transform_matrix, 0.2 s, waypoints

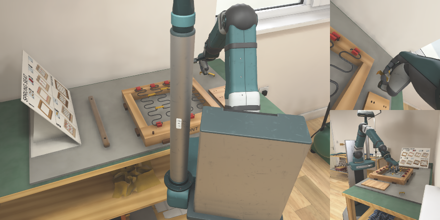R 630 151 114, 8 -7 -99, 93 35 5, 1, tips 18 34 107, 19 55 108, 7 44 68. Base. Camera -625 102 830, 78 15 -61, 19 -98 -1
matrix: -0.347 0.934 0.085 0.630 0.933 0.353 -0.072 0.151 -0.097 0.054 -0.994 0.114; gripper: 0.001; thumb: 0.018 0.034 0.107; index: 0.019 0.055 0.108; middle: 0.007 0.044 0.068
base: 0.000 0.000 0.000

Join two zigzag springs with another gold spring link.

matrix: -0.417 0.906 0.080 0.589 0.905 0.422 -0.059 0.191 -0.087 0.048 -0.995 0.114; gripper: 0.000; thumb: 0.018 0.035 0.106; index: 0.019 0.054 0.107; middle: 0.007 0.044 0.069
